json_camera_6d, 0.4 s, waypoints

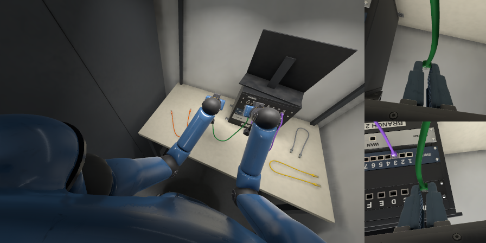R 342 -58 651, 23 -21 95, -95 -25 18, 11. L 197 -121 737, 34 -26 90, -91 -32 25, 11. Base. Camera 742, 0 -59 -81
{"right": {"position": [0.342, -0.058, 0.651], "rotation": [-0.195, 0.947, 0.257, -0.953, -0.245, 0.181], "gripper": 0.011}, "left": {"position": [0.197, -0.121, 0.737], "rotation": [-0.224, 0.910, 0.350, -0.912, -0.323, 0.255], "gripper": 0.011}, "base": [0.000, 0.000, 0.000]}

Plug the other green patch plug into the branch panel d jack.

{"right": {"position": [0.461, -0.013, 0.602], "rotation": [-0.193, 0.944, 0.266, -0.953, -0.245, 0.180], "gripper": 0.006}, "left": {"position": [0.314, -0.046, 0.723], "rotation": [-0.264, 0.879, 0.397, -0.851, -0.407, 0.333], "gripper": 0.005}, "base": [0.000, 0.000, 0.000]}
